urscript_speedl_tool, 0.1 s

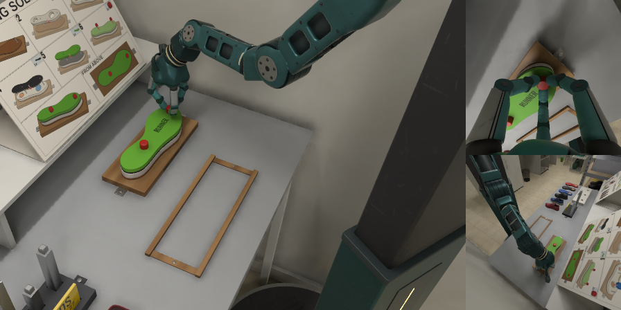R -99 860 1029, -1 100 0, 97 1 -23, 15, tips 0 -16 151, 12 7 151, -14 8 151. Base. Camera 934, 5 71 71, 100 -8 0

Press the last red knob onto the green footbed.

speedl(in_tool([0.002, -0.003, 0.012, 0.00, 0.00, 0.00]), a=5)
rq_move(231)
set_thumb([0.000, -0.012, 0.005])
set_index([-0.011, -0.011, -0.014])
set_middle([0.009, 0.010, -0.003])
set_base([0.000, 0.000, 0.00])
